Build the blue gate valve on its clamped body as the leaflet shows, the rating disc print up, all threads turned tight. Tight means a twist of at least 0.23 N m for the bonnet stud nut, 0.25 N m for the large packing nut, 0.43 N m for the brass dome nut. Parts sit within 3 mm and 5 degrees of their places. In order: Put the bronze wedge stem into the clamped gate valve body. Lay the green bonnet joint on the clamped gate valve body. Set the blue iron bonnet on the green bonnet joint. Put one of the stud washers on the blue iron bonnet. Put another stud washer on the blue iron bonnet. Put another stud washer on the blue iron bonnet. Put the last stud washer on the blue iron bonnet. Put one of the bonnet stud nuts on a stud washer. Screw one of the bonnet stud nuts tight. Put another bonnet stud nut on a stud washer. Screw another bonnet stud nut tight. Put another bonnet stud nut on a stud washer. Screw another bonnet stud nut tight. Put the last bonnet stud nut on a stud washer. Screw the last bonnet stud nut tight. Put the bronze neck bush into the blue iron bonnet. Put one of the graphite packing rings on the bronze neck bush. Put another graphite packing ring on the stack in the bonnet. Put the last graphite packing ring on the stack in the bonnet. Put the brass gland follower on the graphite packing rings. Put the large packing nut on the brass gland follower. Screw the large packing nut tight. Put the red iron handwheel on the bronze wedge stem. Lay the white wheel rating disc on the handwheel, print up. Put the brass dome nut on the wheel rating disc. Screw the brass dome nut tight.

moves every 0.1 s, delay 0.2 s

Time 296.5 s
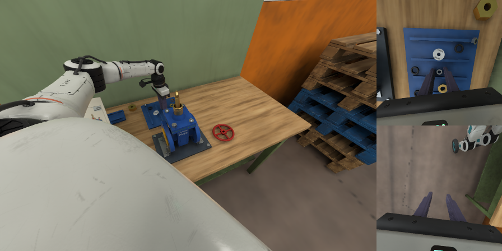C549 R665551199500600500455500589046e602490159 L461632402500600500440500580029e426543339 E540549

L499500500500500500482
hold
hold
hold
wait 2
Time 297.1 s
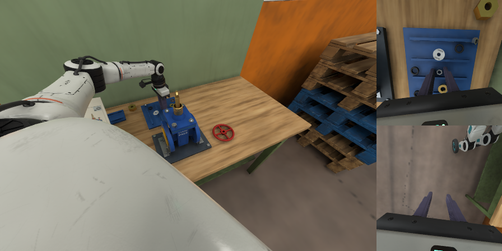C549 R665551199500600500455500589046e602490159 L461632402500600500440500580029e425543339 E540549

hold
L500500500500500500494
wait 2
L500494500
L500486500
L501476497500498500500e493487499
L503470492500495500500
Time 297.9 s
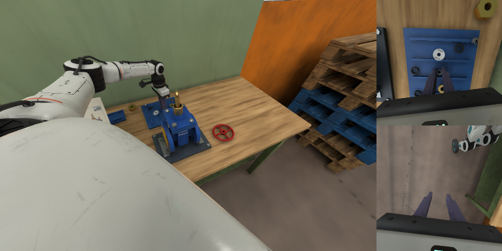C549 R665551199500600500455500589046e602490158 L461631402500600500440500580016e425543339 E540549

L505465485500490500500
L507463478499486500500
L508465474499483500500
L508468473499482500500
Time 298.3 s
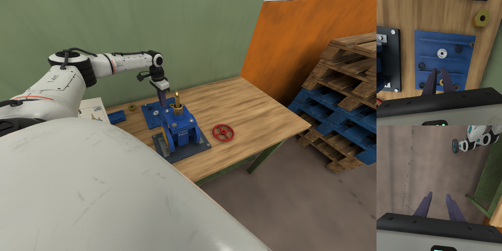C549 R665551199500600500455500589046e602490158 L462619398500600501434499575016e420538337 E540549

L508470473499482500500
L508470473499482500500
L508470473499482500500
L509470473499482500500
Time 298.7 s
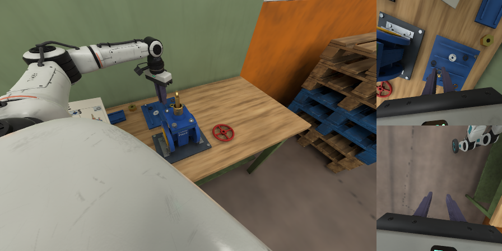C549 R665551199500600500455500589046e602490158 L466604387500600501417499555016e413534334 E540549

L509470473499482500500
L509470473499482500500
L508471473499482500500
L508470474499483500500
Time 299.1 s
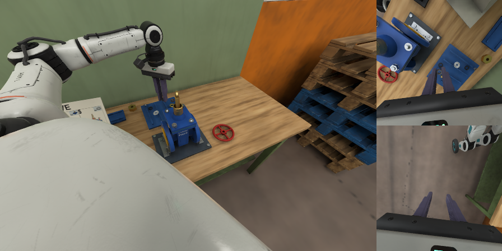C549 R665551199500600500455500589046e602490158 L470591375500600501405499531016e409531331 E540549

L509470474499483500500
L509470473499482500500e503491501
L509471473499482500500e502491501
L508473474499482500500e504492502
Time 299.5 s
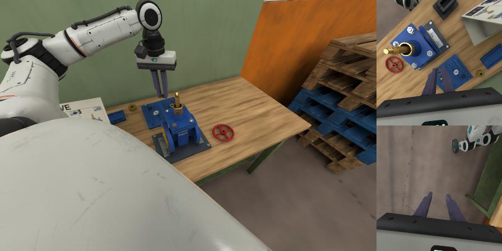C549 R665551199500600500455500589046e602490158 L473579365500600501400499508016e409529331 E540549

L507484476499484500500e504495502
L507498480499486500500e502498501
L504511488499492500500
L501517496
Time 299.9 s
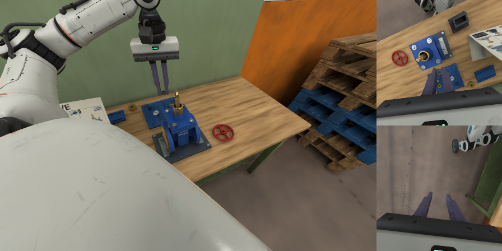C549 R665551199500600500455500589046e602490159 L477567353499600501402500478016e410526332 E540549

L500513500
L500505500500500499500
hold
hold
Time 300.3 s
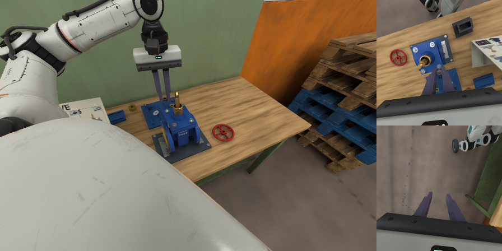C549 R665551199500600500455500589046e602490158 L478572350499600500404499471016e409527331 E540549

hold
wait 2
L500505501
L500511501
L500517501
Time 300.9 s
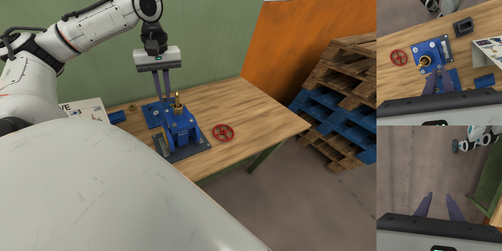C549 R665551199500600500455500589046e602490158 L478572350500600500404500471016e409527331 E540549

L500520501501500500500
L501518500
L500514500
L500509500
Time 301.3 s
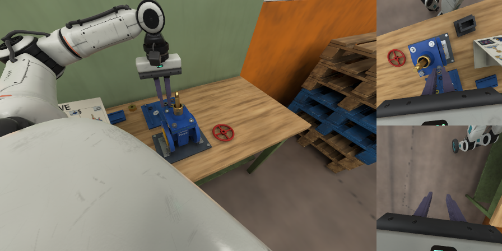C549 R665551199500600500455500589046e602490158 L478579350500600500404500471016e408529330 E540549

L500505500
L500503500
L500502500
hold
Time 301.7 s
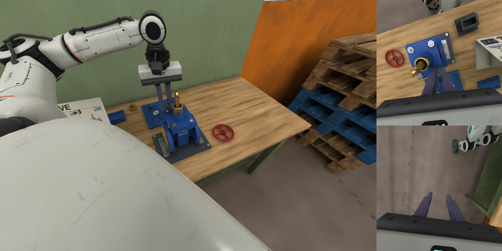C549 R665551199500600500455500589046e602490158 L478584350500600501404500471016e407530330 E540549

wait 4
L501499500
hold
L501499500500500500500
hold
hold
L500499500500522500500
L500499500500544500500
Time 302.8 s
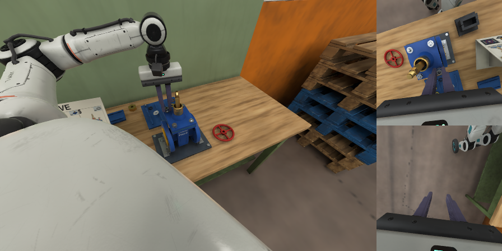C549 R665551199500600500455500589046e602490158 L478584350500600500404500471016e407530330 E540549

L500499500500552500500
L500499500500553500500
L500499500500553501500
L500499500500553501500e501497500
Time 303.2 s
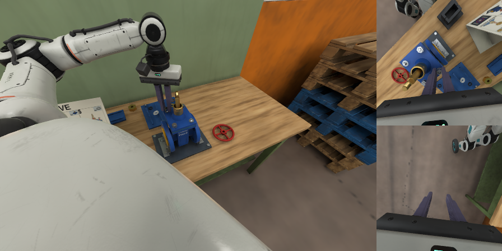C549 R665551199500600500455500589046e602490158 L478584350500600500403500522016e407530330 E540549

L500499501500554500500
L501499501500554500500
L501499501500553500500
L501499501500553500500
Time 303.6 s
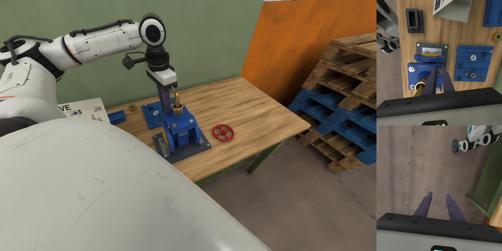C549 R665551199500600500455500589046e602490158 L477585350500600501448499585016e407530329 E540549

L501499501500553500500
L501499501500553500500
L501499500500552500500
Re500500501 L502499500500552500500e502497501
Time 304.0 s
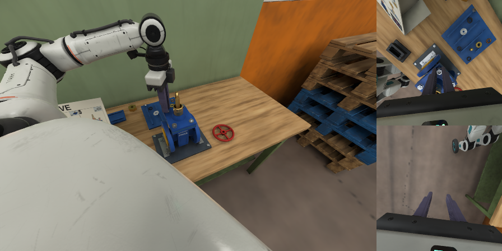C549 R665551199500600500455500589046e602490158 L477585351500600501525499597016e407531330 E540549

L502499500500553501500
L502499500499553500500
L502499500499553500500
L502499500500553500500
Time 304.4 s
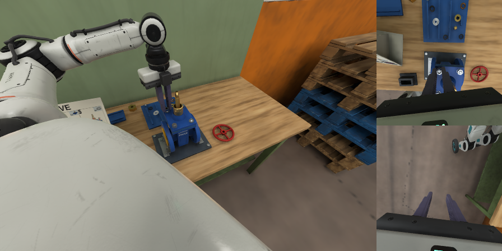C549 R665551199500600500455500589046e602490158 L478585351499600501586500550016e407530330 E540549

L502499500500553500500
L502499499500553500500
L502499499500553500500e501498500
L501499499500550500510
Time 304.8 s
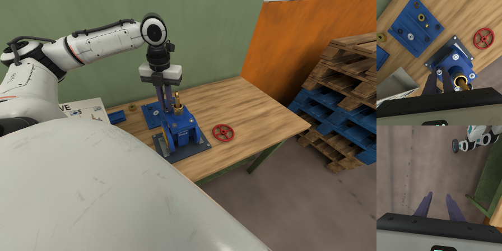C549 R665551199500600500455500589046e602490158 L478585351500600500596501473016e408531330 E540549

L501499499500531500500
hold
hold
L500500500500500500500
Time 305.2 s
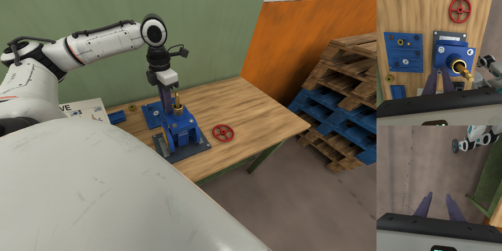C549 R665551199500600500455500589046e602490158 L478585351500600501560501420016e407531330 E540549

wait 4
L499501500
hold
hold
hold
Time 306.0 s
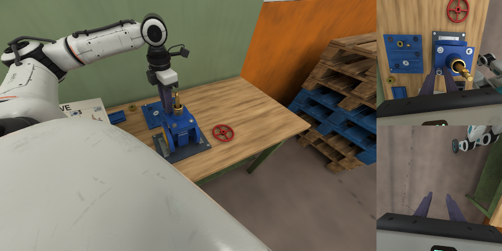C549 R665551199500600500455500589046e602490158 L479585351500600501559501419026e407531330 E540549

L499500500500478500500
L499500500500455500500
L500500500500447500500
L500500500500447500500
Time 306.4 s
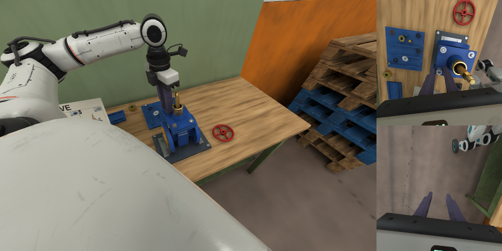C549 R665551199500600500455500589046e602490158 L478585351500600501575501434026e407531330 E540549

Re500500501 L500500500500446500500e500497500
L500500500500446500500
L500499500500447500500
L499500499500447500500
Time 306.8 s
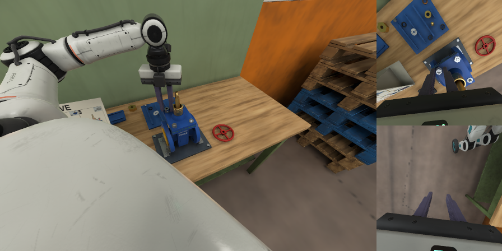C549 R665551199500600500455500589046e601490159 L478585351500600500600500509026e407531330 E540549

L499500499501446500500
L500500499501446500500
L500500500500447500500
L500500500500447500500e500497499
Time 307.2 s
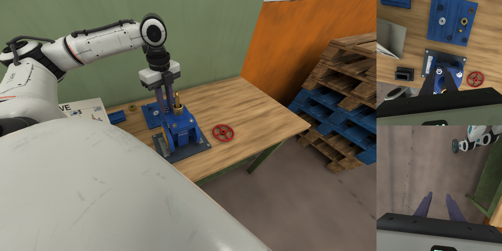C549 R665551199500600500455500589046e601490159 L478585350499600501563500578026e407531330 E540549

L500500500500446500500
L500500500500446499500
L500501500500447499500
L500500500500447500500
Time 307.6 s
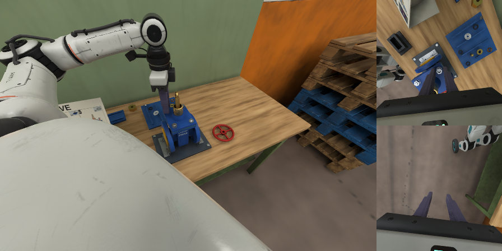C549 R665551199500600500455500589046e601490159 L478585350499600501487499599026e407530330 E540549

L500500500500446500500
L500500500500446500500
L500500500500447500500
L500500500500447500500e500497499
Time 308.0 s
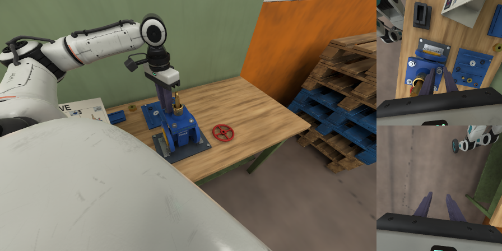C549 R665551199500600500455500589046e601490159 L478585350500600500420499559026e407531330 E540549

L500500500500447500500
L500499500500446500500
L500500500500446500500
L500500500501447499500
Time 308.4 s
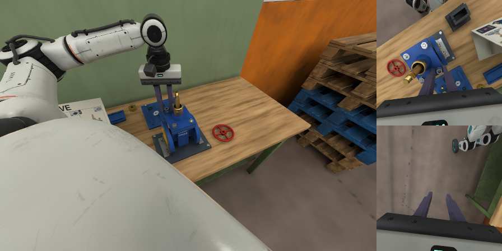C549 R665551199500600500455500589046e601490159 L478585351499600500401499484026e407530330 E540549

L500500500501447499500
L500500500500450500500
L500500500500469500500
L500500500500489500500
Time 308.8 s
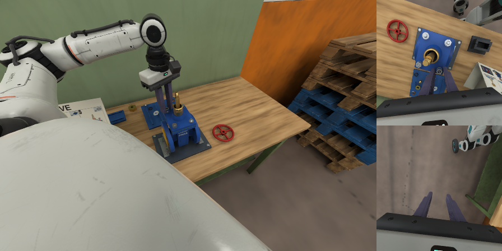C549 R665551199500600500455500589046e601490159 L478585351500600501443500418026e407531330 E540549

hold
L500500500500500500486
hold
hold
hold
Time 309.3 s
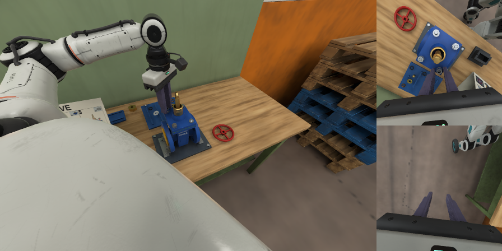C549 R665551199500600500455500589046e601490159 L478585351499600500459500409026e407531330 E540549

hold
hold
L500500500500504500495
Re500500501 L500500500500522500500e499496499
L500500500500542500500
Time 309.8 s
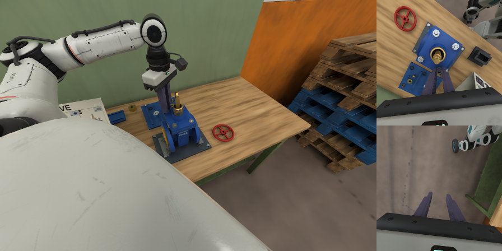C549 R665551199500600500455500589046e601490159 L478585350499600500459500409016e407531330 E540549

L500500500500552500500
L500500500499553500500
L500500500499553500500
L500500500500554501500
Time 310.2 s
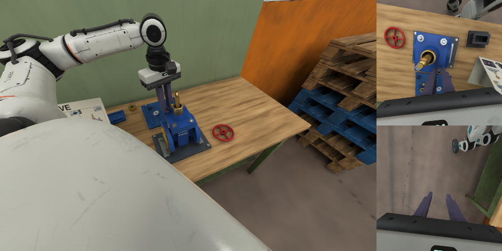C549 R665551199500600500455500589046e601489159 L478585350500600501419500442016e407530330 E540549

L500500500500554501500
L500500500500553500500
L500500500500553500500
L500500500500554501500e501498500
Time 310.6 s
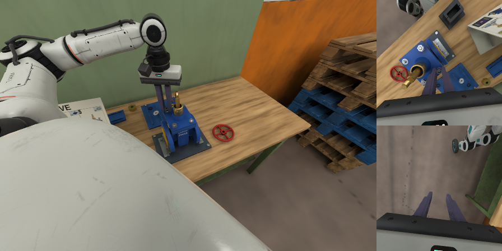C549 R665551199500600500455500589046e601489159 L478585350500600500402500518016e407531330 E540549

L500500500500554501500
L500500500500553500500
L500500500500553500500
L500500500500554501500
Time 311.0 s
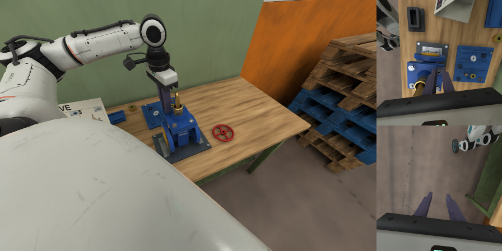C549 R665551199500600500455500589046e601489159 L478585350500600501445499584016e407531330 E540549

L500500500500554501500
Re500500501 L500500500500553501500e501497500
L500500500500553500500
L500500500500554500500
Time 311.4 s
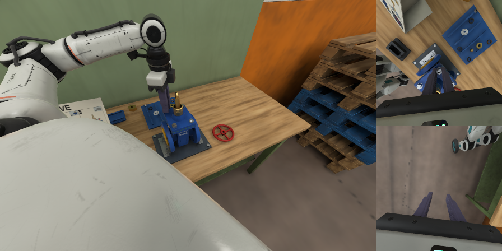C549 R665551199500600500455500589046e601489159 L478585350500600500522500598016e407531330 E540549

L500500500500554500500
L500500500499553500500
L500500500500553501500
L500500500500554501500
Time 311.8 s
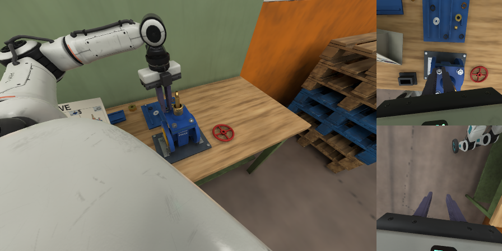C549 R665551199500600500455500589046e601489159 L478585351500600501586500552016e407531330 E540549

L500500500500554500500
L500500500499553500500
L500500500500553500500e501498499
L500500500500550500510
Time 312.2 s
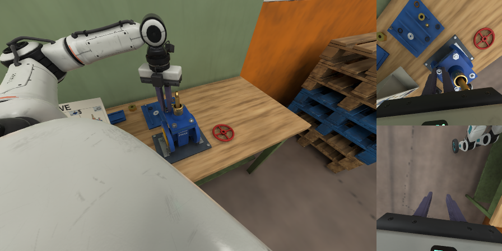C549 R665551199500600500455500589046e601489159 L478585351500600501597500474016e407531330 E540549

L500500500500531500500
L500500500500511500500
hold
hold
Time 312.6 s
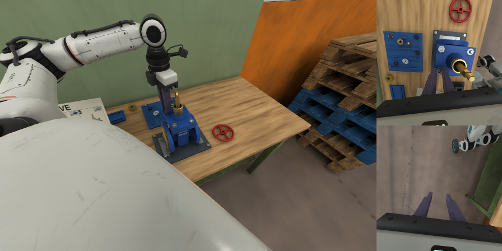C549 R665551199500600500455500589046e601489159 L478585351500600501560501420018e407531330 E540549

hold
L500500500500477500500
L500500500500455500500
L500500500500447500500
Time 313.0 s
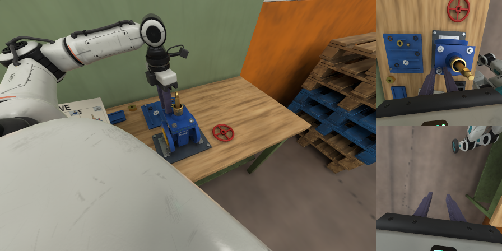C549 R665551199500600500455500589046e601489159 L478585351500600501562501422026e407531330 E540549

L500500500500447500500
L500500500500447500500e500497499
Re501503499 L500500500500446500500
L500500500500446500500
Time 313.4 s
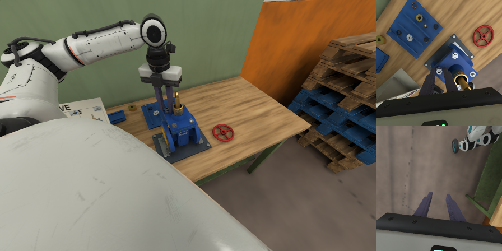C549 R665551199500600500455500589046e601489159 L478585350499600500599501489026e407531330 E540549

L500500499500447500500
L500500500500447500500
L500500500500446500500e500497499
L500500500501446500500
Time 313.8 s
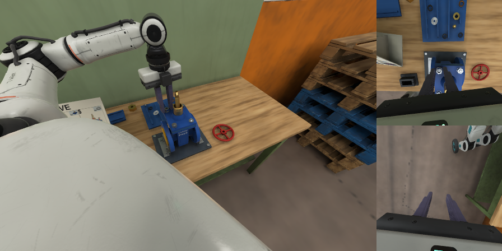C549 R665551199500600500455500589046e602490158 L478585350500600500577500564026e407531330 E540549

L500500500501447500500
L500501500500447500500
L500500500500446500500
L500500500500446500500
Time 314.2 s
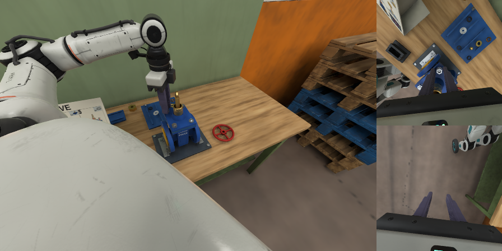C549 R665551199500600500455500589046e602490158 L478585350499600501507499600026e407530330 E540549

L500500500500447500500
Re500500501 L500500500500447499500e499497499
L500500500500447499500
L500499500500446500500
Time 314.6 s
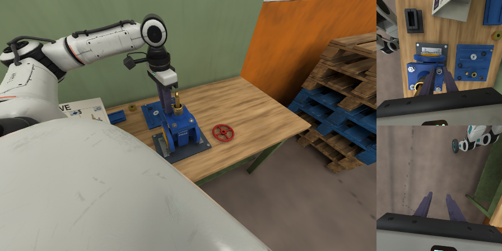C549 R665551199500600500455500589046e602490158 L478585350499600500433499574026e407531330 E540549

L500500500500446500500
L500500500501447500500
L500500500500447500500
L500500500500446500500
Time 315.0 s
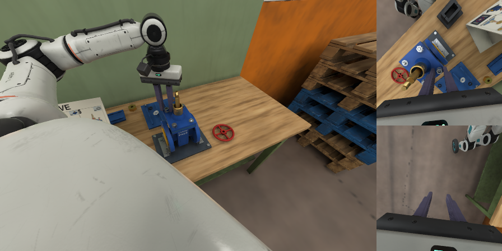C549 R665551199500600500455500589046e601490159 L478585351500600500400500503026e407530330 E540549

L500500500500446500500e500497499
L500500499501447499500
L500500500501450499500
L500500500500469500500
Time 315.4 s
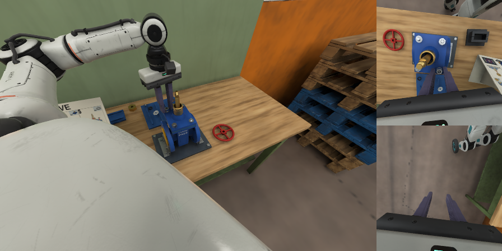C549 R665551199500600500455500589046e601490159 L478585350499600500429500430026e407530330 E540549

L500500500500489500500
hold
L500500500500500500486
hold
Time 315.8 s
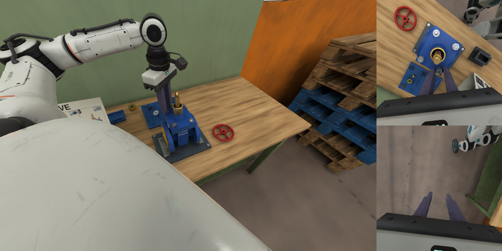C549 R665551199500600500455500589046e601490159 L478585350499600501460500408026e407530330 E540549

hold
hold
hold
hold
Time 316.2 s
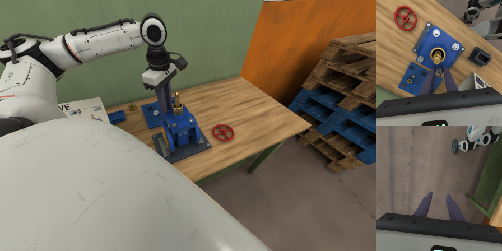C549 R665551199500600500455500589046e601490159 L478585350499600501460500408026e407530330 E540549

L500500500500504500500
L500500500500523500495
L500500500499542500500
L500500500499551500500
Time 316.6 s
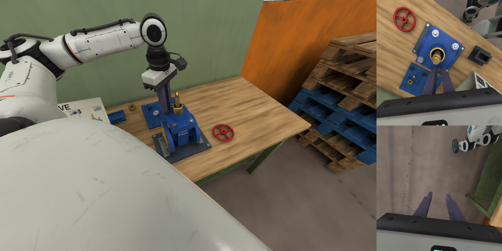C549 R665551199500600500455500589046e601490159 L478585350499600501454500411016e407530330 E540549

L500500500500553500500
L500500500500554500500
L500500500500554500500e500498499
L500500500500553500500
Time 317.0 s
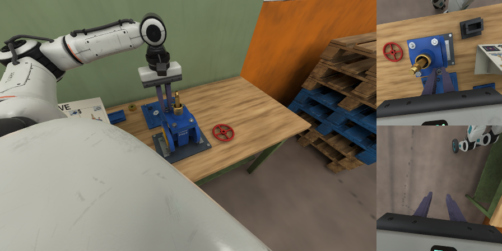C549 R665551199500600500455500589046e601490159 L478585350500600500409500459016e407530330 E540549

L500500500500553501500
L500500500500554501500
L500500500500554500500
L500500500500553500500
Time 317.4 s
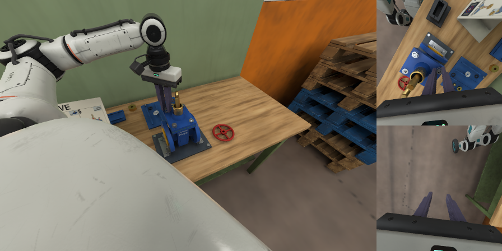C549 R665551199500600500455500589046e601490159 L478585350500600500411499546016e407530330 E540549

L501500500500553500500e500498499
L501500500500554500500
L501500500500554500500
L501500500500553501500
